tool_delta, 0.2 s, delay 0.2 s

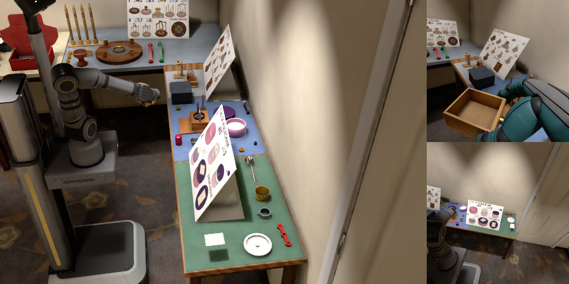R -291 1054 1655, -40 79 46, 76 0 65, 52, tips 13 8 104, 20 72 105, 5 72 105. Base. Camera 1275, 0 62 79, 100 0 0

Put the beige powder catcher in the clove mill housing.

R500500500500500500485t503531493i499485498m499484496 B493526500
